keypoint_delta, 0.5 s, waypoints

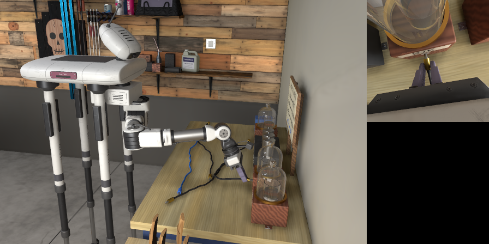R 260 682 1284, 44 89 -9, -21 0 -98, 14. Base. Camera 728, 0 32 95, 100 -1 0

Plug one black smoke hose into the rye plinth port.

R515501499505496486511495513 B500500500
